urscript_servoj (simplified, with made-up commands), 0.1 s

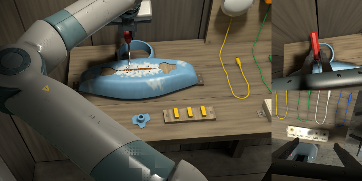R joints 103 44 -85 122 -74 97 -100, 485 -192 153, 0 0 -100, 0 -100 0, 128. L joints 108 54 -105 98 79 -67 48, 736 361 134, 49 0 -87, 0 -100 1, 22. Torso joints 591. Camera -53 378 770, 65 -3 -76, -7 -100 -2
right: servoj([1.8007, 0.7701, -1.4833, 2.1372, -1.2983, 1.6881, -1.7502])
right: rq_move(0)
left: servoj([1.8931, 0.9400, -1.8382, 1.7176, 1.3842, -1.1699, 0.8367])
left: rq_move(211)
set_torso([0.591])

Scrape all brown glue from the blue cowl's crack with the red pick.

right: servoj([1.8007, 0.7698, -1.4834, 2.1361, -1.2983, 1.6887, -1.7510])
left: servoj([1.8873, 0.9403, -1.8368, 1.7291, 1.3672, -1.1645, 0.8515])
left: rq_move(255)
